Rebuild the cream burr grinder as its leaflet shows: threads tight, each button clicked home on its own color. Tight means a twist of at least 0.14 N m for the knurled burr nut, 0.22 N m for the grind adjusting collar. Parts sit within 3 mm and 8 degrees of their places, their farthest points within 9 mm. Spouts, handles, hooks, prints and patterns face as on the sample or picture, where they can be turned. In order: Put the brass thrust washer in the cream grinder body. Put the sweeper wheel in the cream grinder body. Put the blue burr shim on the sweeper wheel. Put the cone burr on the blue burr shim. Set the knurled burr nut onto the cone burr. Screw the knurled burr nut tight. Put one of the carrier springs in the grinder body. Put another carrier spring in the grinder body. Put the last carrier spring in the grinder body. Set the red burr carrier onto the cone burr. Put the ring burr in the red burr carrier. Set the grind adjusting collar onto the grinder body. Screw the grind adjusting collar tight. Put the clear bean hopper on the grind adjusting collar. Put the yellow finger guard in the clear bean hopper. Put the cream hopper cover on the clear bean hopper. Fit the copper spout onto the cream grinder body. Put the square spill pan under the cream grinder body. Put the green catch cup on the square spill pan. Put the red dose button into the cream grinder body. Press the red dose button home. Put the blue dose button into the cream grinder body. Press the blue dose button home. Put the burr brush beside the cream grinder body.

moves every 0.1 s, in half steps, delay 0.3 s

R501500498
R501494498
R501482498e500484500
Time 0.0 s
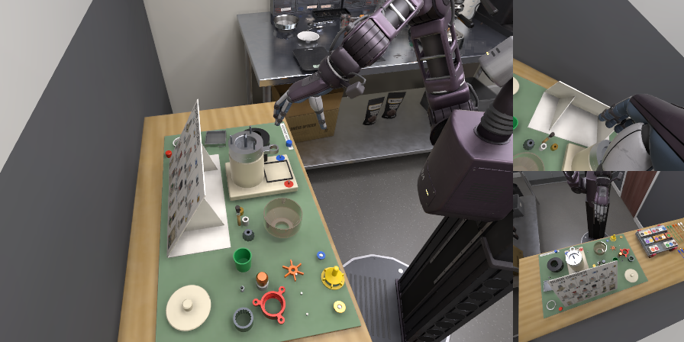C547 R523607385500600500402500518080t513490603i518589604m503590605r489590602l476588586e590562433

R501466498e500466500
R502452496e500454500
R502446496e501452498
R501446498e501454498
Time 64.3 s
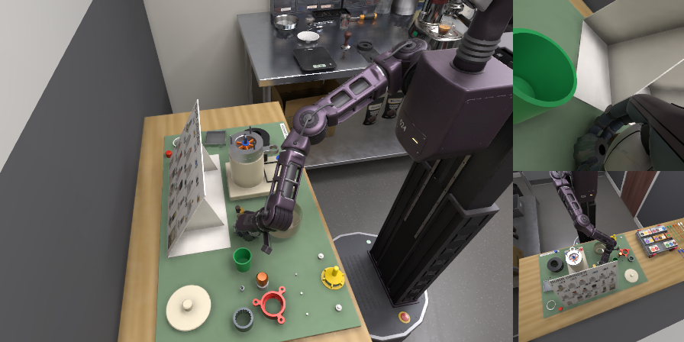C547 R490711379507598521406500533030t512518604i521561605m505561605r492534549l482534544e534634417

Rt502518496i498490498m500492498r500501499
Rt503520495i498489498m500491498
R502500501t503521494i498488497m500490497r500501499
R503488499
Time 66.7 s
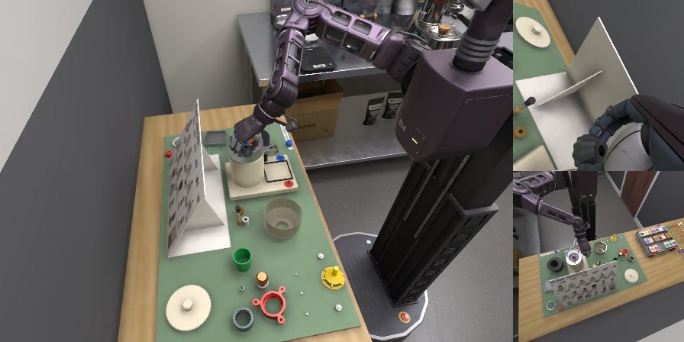C547 R490652421489598519415500448030t512518604i520560605m506561605r492536547l482535543e537585484

R499492549503486499500e535522545
R499510528
R500524511
R500522500
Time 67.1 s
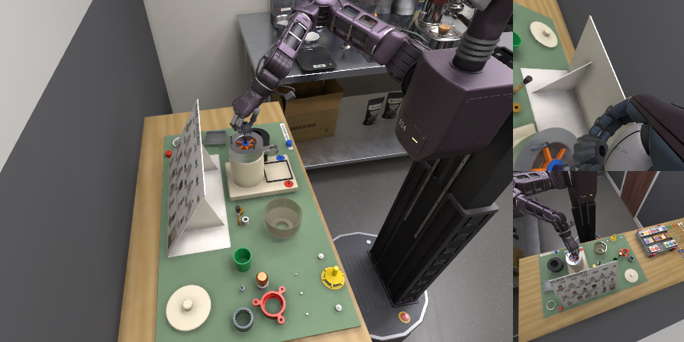C547 R489647435486598517423500436030t512518604i520560605m506561605r492536547l482535543e547587498

R502512496
hold
hold
hold
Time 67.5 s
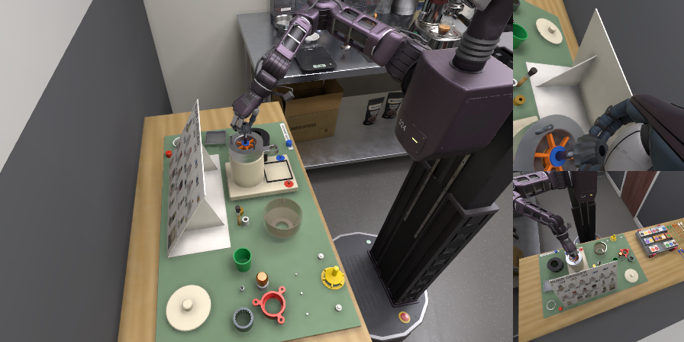C547 R488651437486598517424500435030t512518604i520560605m506561605r492536547l482535543e547590499

hold
hold
R502496496
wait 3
R503500497501500503500
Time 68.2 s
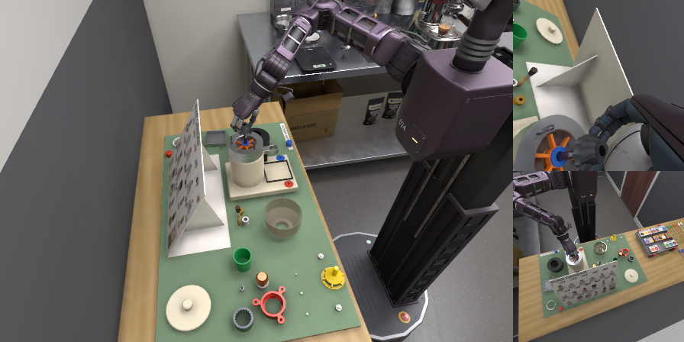C547 R489651436486598517424500435030t512518604i520560605m506561605r492536547l482535543e547590499

R503506497503500503500
R503510497505500504500t503521494
R503512497505500504500
R502510496
R501510498501500503500
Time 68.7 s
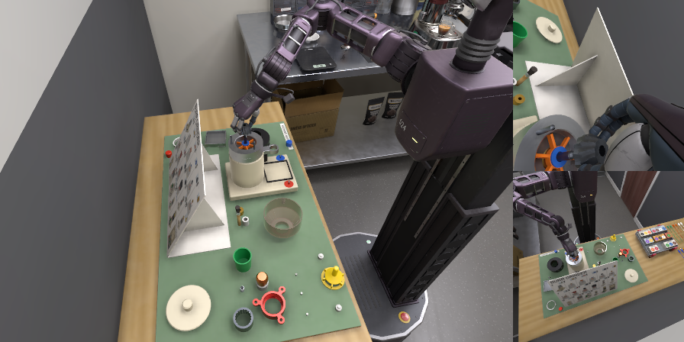C547 R489652436484597519424500435030t512518604i520560605m506561605r492536547l482535543e546591499

R503510499
R503510499
R503510499
R501510498
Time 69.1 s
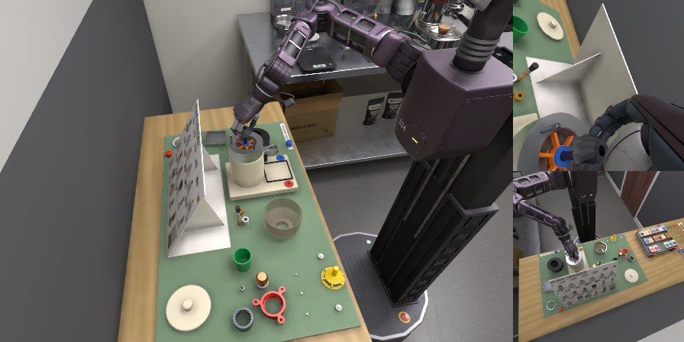C547 R489655436482596520424499435030t513518604i520560605m506561605r492536547l482535543e546592498

R503510499
R503510497
R503512497
R502512496
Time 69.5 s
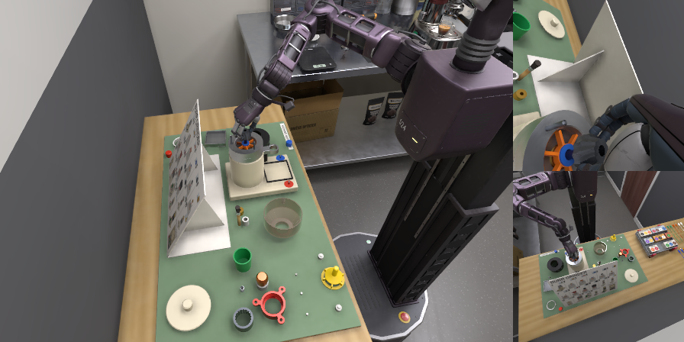C547 R488657436483596520424500435030t513518604i520560605m506561605r492536547l482535543e545593498

R501510498
R503510499
R503510499
R503510499
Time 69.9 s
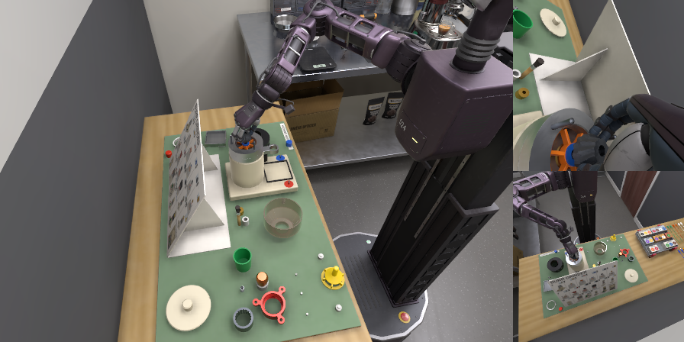C547 R489660436483596520424500435030t513518604i520560605m506561605r492536547l482535543e545595498

R502510496
R502510496
R503510499
R503506499
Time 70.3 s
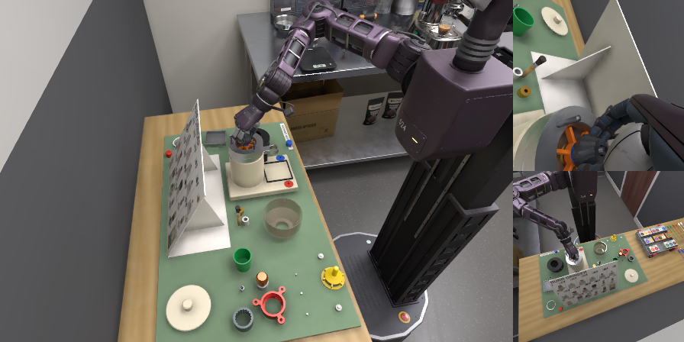C547 R489662436483596520424500435030t513518604i520560605m506561605r492536547l482535543e545596498

hold
hold
R501502498t500514497i499492499m500494498
Rt500503500i500498500m500498500
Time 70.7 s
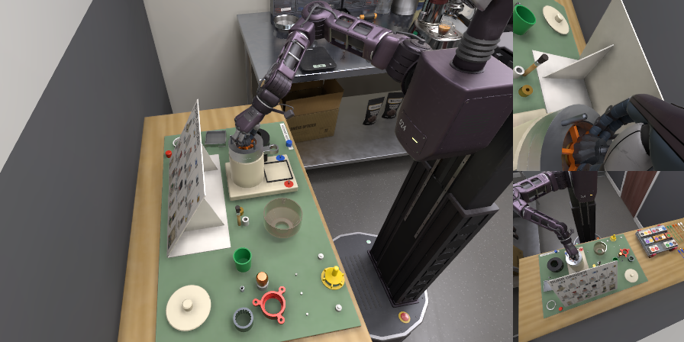C547 R489664436482596520424499435030t513518604i520560605m506561605r492536547l482535543e544597498

R501500498t500498500i500501500m500501500
Rt501497500i500504500m500503500
Rt501495500i500506500m500506500r500500501l500500501
Rm500506500r500500503l501498502
Ri500502500m500503500r500499503l501497503
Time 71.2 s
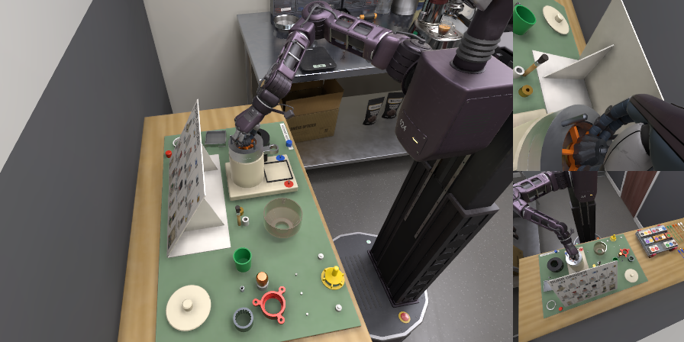C547 R489664436483596520424500435034t512515605i520562606m506562605r492536547l482535543e544597497

Rt500499500r500498505l500499503
Rm500499500r500499504l500500503
R503498499t500501500l500500502
Rr500500502
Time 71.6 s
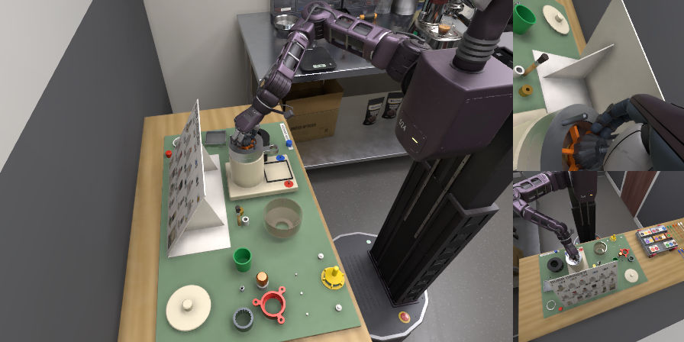C547 R488664436483596520424500435043t513511605i520567606m506568605r492535550l482533545e544597497

R503496499r500500502l500500501
R503492499l500500501
R503480497l500500501
R503464497l500500501e504478500
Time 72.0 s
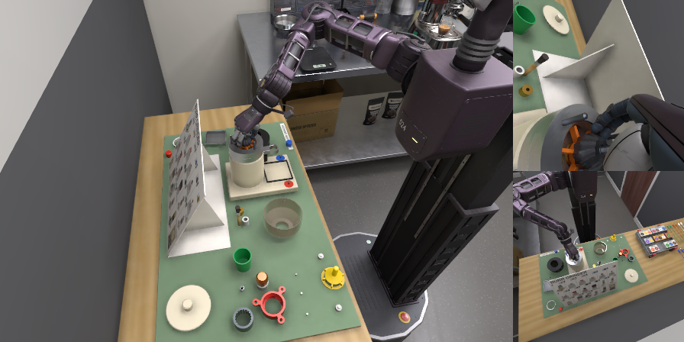C547 R489664436483596520424500435042t513512605i520567606m506567605r492534554l482533548e544597498

R503452499l501500501
R501452498
R501470498
Rl500500501
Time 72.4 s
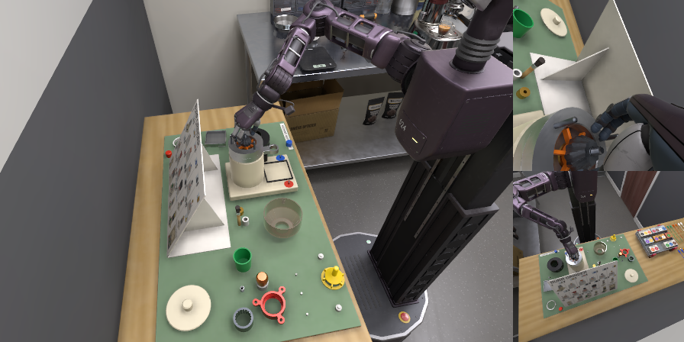C547 R489658436482596520424499435042t513512605i520567606m506567605r492534555l482533549e545593498

hold
hold
R504484480498506499500t500502500i500497500m500497500
R509470458496512498500t500504500i500498500m500498500
R510464435494518498500t500511499i499495499m500495499r500500499l500500498
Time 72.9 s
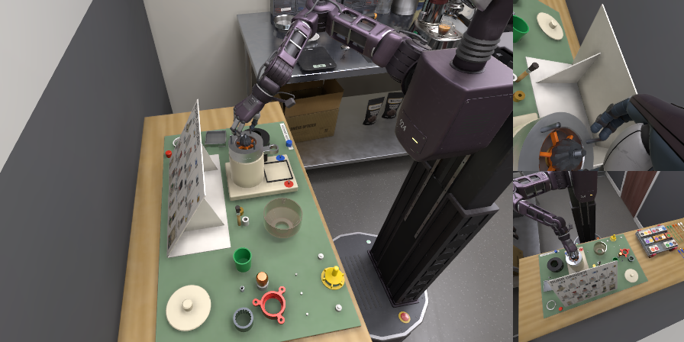C547 R489654436483596520424499435042t513512605i520567606m506567605r492534555l482533550e546592498

R508470425494522498500t500503500i500497500m500498500r500500501l500500499
R504486424492524499500t500510498i499493499m500494499r500500499l500500499e459482439
R499506430492524499500t500497500i501500500m500500501r500500501l500500501
R496534438490526498500i500501500
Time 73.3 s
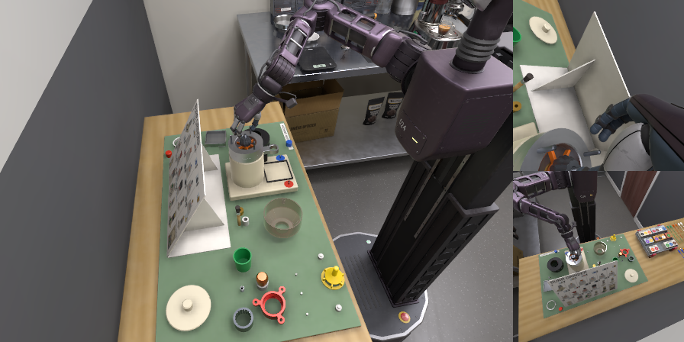C547 R490649428486597519418499443032t513519604i520563605m506563605r492534555l482533549e540588491

R492554447491528496500
R488572456488532497500
R485582463488534497500e469550445
R485590470488536497500
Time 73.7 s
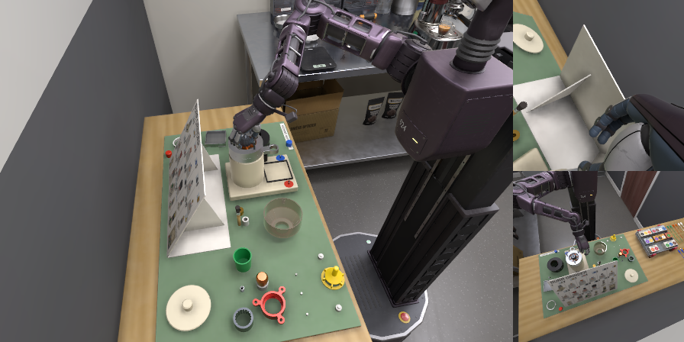C547 R489654413491599514408498461032t513517604i520562605m506562606r492534556l482533550e532590478

R486590472488534497500
R486596472488534497500m500500499
R487598475488534497500
R490592478490530498500e494566454
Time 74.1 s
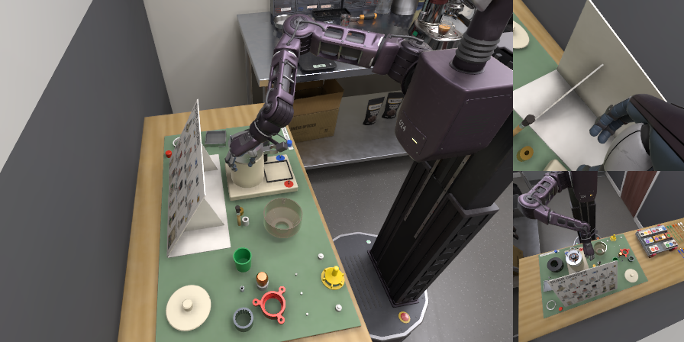C547 R486669407496600509402498482033t513517604i520562605m506562606r492534556l482533550e526602468

R492580483492522499500e498554460
R496560490496512500500
R500542496497506501500
R501524498
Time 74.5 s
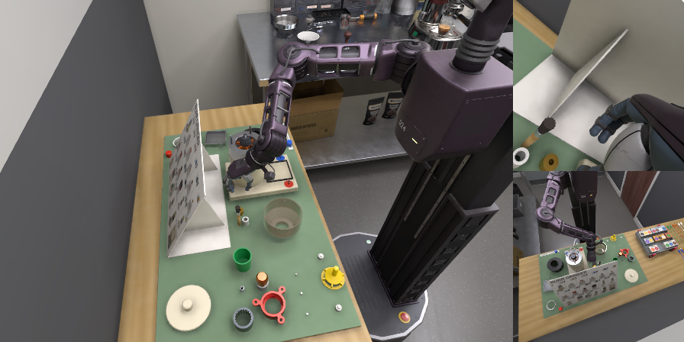C547 R483690402500600501400500505033t513516604i520562605m506562605r492534556l482533550e525615458

R503512499
hold
hold
hold
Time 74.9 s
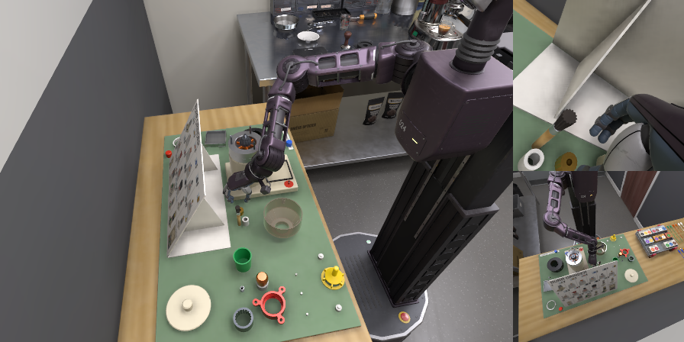C547 R483696402500600500400500508033t513516604i520562605m506562605r492534556l482533550e525620457

R502518501
R502538501
R503552499
R501550498
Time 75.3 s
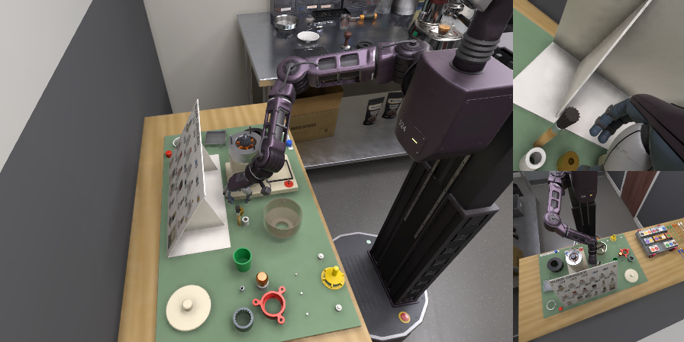C547 R483697402500600500400500508033t513516604i520562605m506562605r492534556l482533550e525621456

R503544499e504524484
R503530499
R503516499
hold
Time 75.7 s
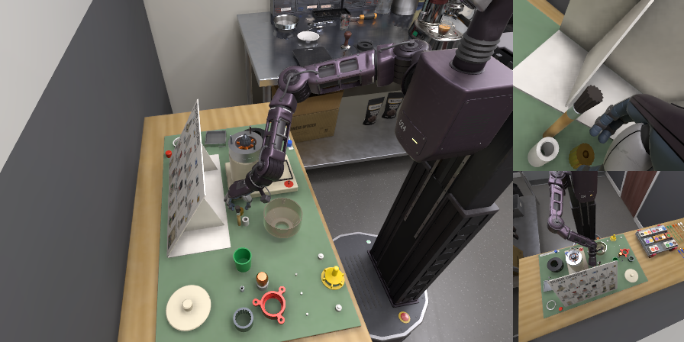C547 R483707402500600500400500508033t513516604i520562605m506562605r492534556l482533550e527627454

R503500499
hold
hold
Rt500505500i500495500m500496500
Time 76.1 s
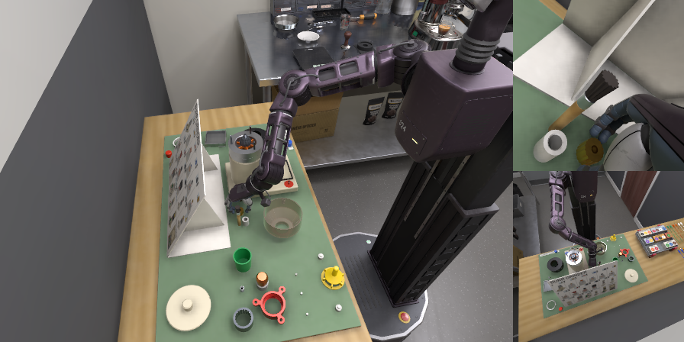C547 R483710402500600500400500508033t513516604i520562605m506562605r492534556l482533550e527628453

hold
Ri500495500m500496500
Rt500504500i500495500m500496500
Ri500495500m500496500
Rt500504500i500495500m500496500
Rt500499500i500501500m500496500
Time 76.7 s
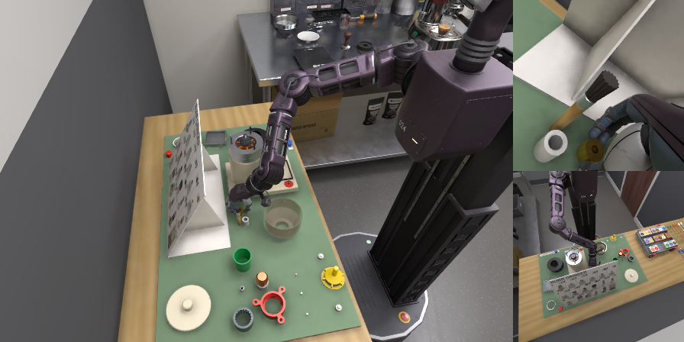C547 R483710402500600500400500508023t513521604i520556605m506558605r492534556l482533550e527628453

Ri500501500m500495500
Rt500507498i499495498m500498499r500500499
Rt501514496i499492498m499497498r500500497l501500498
Rt500511498i500495499m500499499
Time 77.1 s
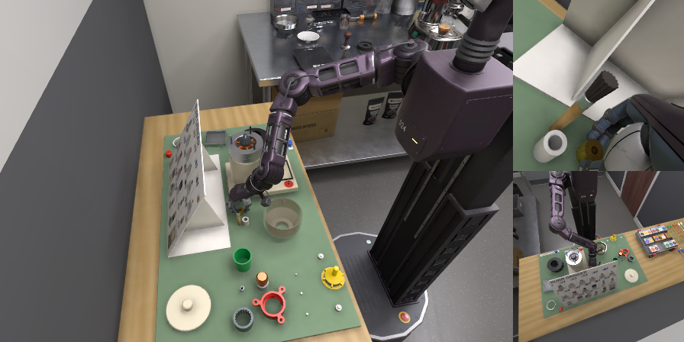C547 R483710402500600500400500508021t513521605i520555606m506554605r492534556l482533550e527628453

Rt501511498i500495499m500497499
Rt501512497i499493498m500496498r500500498l500500498
Rm499495498r500500498
Rt502512497r500500498l500500498
